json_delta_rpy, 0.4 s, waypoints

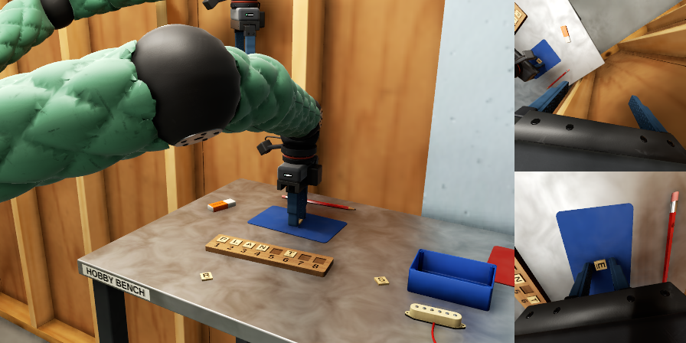R 859 160 16, 0 0 -100, 61 79 0, 32. L 809 444 299, 0 0 -100, 0 100 0, 110. Camera 565 -759 434, 21 92 -32, 97 -22 0

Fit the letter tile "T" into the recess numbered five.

{"right": {"position": {"x": -0.4, "y": -0.4, "z": 10.1}}, "left": {"position": {"x": 0.1, "y": 0.2, "z": 0.0}, "rotation": {"roll": 0.1, "pitch": -0.1, "yaw": 0.0}}}
